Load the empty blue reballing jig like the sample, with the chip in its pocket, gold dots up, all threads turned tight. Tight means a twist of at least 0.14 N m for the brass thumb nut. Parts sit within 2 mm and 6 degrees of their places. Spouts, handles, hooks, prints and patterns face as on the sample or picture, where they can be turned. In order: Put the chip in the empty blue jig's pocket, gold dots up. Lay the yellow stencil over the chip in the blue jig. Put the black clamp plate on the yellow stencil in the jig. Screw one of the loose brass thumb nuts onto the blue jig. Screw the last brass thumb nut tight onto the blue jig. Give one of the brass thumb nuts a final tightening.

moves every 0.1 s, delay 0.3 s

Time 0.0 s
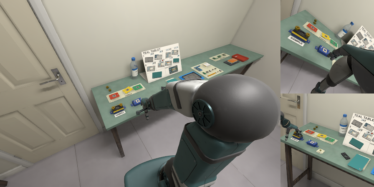C544 R506651363499600500476500597096t515488623i521606624m504606625e532533278

hold
Rm500498500
Ri498500500m500481499
Ri496500500m500456485
Ri495500500m501444462
Ri496500500m502456456
Rm502480467
Rm501495485
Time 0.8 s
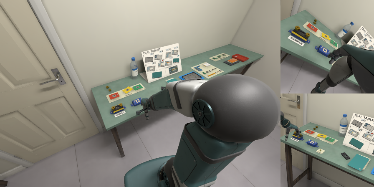C544 R506651363499600500476500597081t515488623i518606624m504564611e532533278

Rm501498493
Rt500501501i500498501m500500495
R496497501501498500500t500511502i500484500
R489493502503496500500t500512502
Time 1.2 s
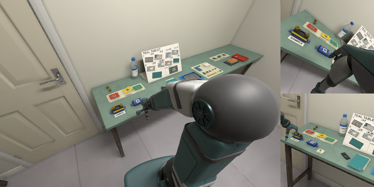C544 R507651363499600500476500597071t515488623i516605624m506544578e532533278

R483489504505494500500t500514501
R478486505506493500500i500490487
R478486505507493501500i500488484
R480488504507493501500t500501497i501490485
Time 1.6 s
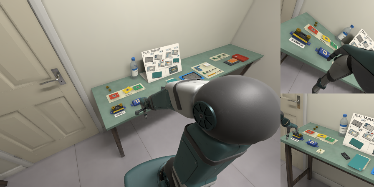C544 R503648364500600504471496596053t515499626i516589624m506544574e532533277

R486492502505495501500t500505493i501491493
Rt500510485i501490498
Rt500511484i500495500
Rt501510487i501495500
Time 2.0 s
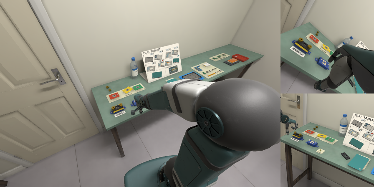C544 R495643366498599513462487592040t516505623i516576608m506544574e532533275

Rt501509494i500497500
Rt501510498
Rt500503499i500497499
Rt500498500i500499500
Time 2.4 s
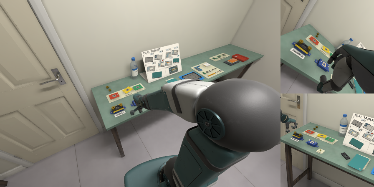C544 R494643366498599513462487592022t516519607i517569608m506544574e532533275

Rt500502500
hold
hold
Rt501503499i501496499
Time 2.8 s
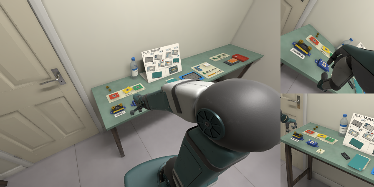C544 R494643366498599513462487592018t517522607i517567608m506544574e532533275

Rt501509497i502490496m500500497 B500500497
Rt500502499i500497499m500500499 B500500490
Rt500500501i499503501m500500501 B500500479
R500500500500500500500m500500502 B500500467
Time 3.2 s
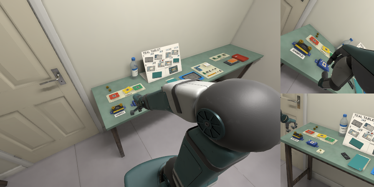C544 R494643366498599513462487592011t517528606i518563607m506544574e532533275

B500500456
R501500501 B500500447
B500500439
B500500432
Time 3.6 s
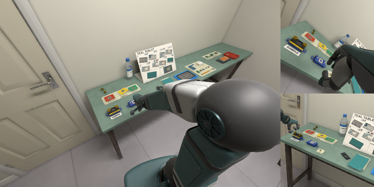C544 R494643366498599513462487592012t517528607i517566608m506544574e532533275

B500500427
B500500423
B500500420
R501500500 B500500420
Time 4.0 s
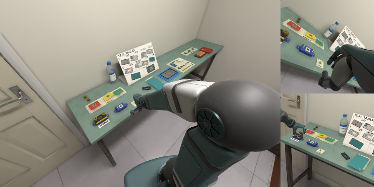C544 R495643366498599513462487592012t517528607i517566608m506544574e532533275

B500500421
B500500424
B500500429
B500500435
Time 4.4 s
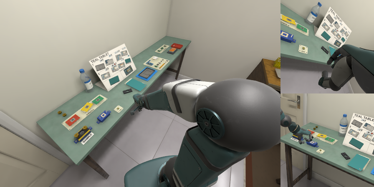C544 R495643366498599513462487592012t517528607i517566608m506544574e532533275

R500499500 B500500442
B500500451
R500500500 B500500461
B500500471
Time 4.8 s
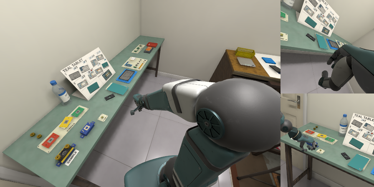C544 R495643366498599513462487592012t517528607i517566608m506544574e532533275

R500500500 B500500482
R499500499 B501500494
B504500508
R500500500 B510500522
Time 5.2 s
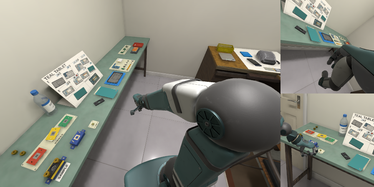C544 R494643366498599513462487592012t517528607i517566608m506544574e532533275

R500500501 B518501535
B525501547
R499500501 B530502557
B534502565
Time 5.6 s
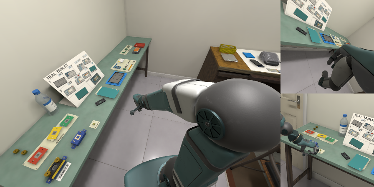C544 R494643366497599513462487592012t517528607i517566608m506544574e532533275

R499500500 B537502570
B539503574
B539503576
R499500499 B538503572
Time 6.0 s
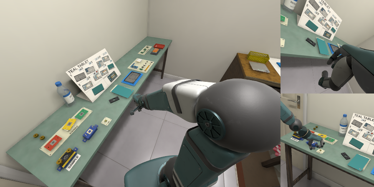C544 R494643366497599513462487592012t517528607i517566608m506544574e533533273

B536502567
B533502560
R500500500 B527502552
B521501541
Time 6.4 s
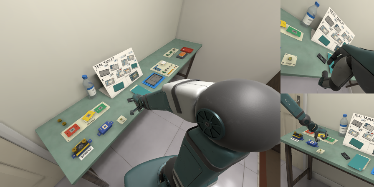C544 R494643366497599513462487592012t517528607i517566608m506544574e532533275

R501499499 B515501527
B508501514
R501500500
hold
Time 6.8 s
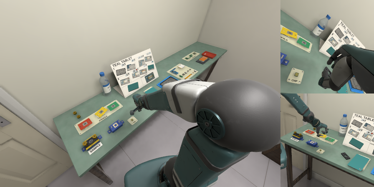C544 R494643366498599513462487592012t517528607i517566608m506544574e532533275

hold
hold
hold
hold
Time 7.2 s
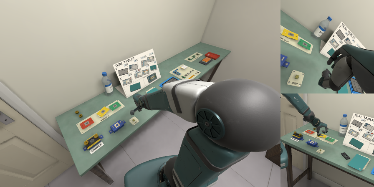C544 R494643366498599513462487592012t517528607i517566608m506544574e532533275

R500501500 B500500500
R500506500e500506500
R500514500e500515499
R500521500e500521500
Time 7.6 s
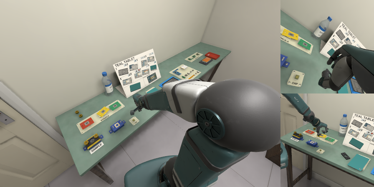C544 R494643366498599513462487592012t517528607i517566608m506544574e532533275

R500524500e499522502
R500524500e499521503
R500520500e500520500
R500513500e502518496
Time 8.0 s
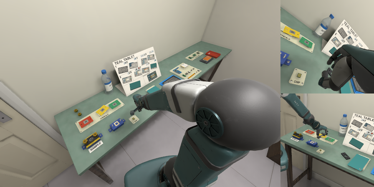C544 R494644366498599513462487592012t517528607i517566608m506544574e532533276

hold
hold
hold
hold
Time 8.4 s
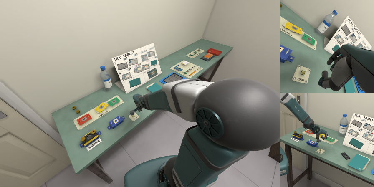C544 R494643366498599513462487592012t517528607i517566608m506544574e532533275

hold
R497510500
R493521501499499500500
R488532502498499501500
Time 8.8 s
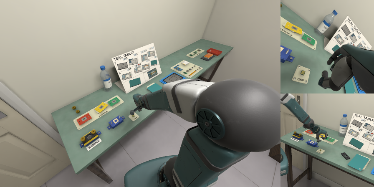C544 R494643366498599513462487592012t517528607i517566608m506544574e532533275

R486536502499499502500
R488533501
R490526500501499501500
R494514500501499501500
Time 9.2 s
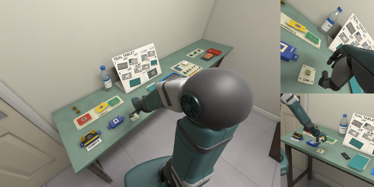C544 R490655367496599511461488591012t517528607i517566608m506544574e527535288

R498505500
hold
hold
R500508500497500499500
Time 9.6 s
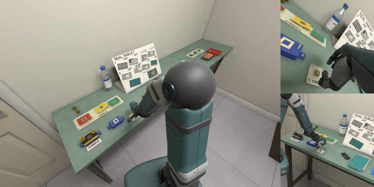C544 R487662367495599512460487591012t517528607i517566608m506544574e523538295

R500516500494500497500
R499519501494500497500
R499517501495500498500
R500513500
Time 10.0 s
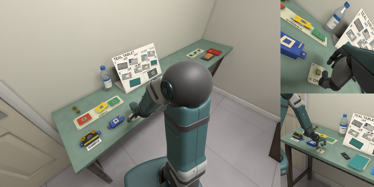C544 R487665367497600508460491591012t517528607i517566608m506544574e522539298

R501510500
R501505500
R500502500
hold
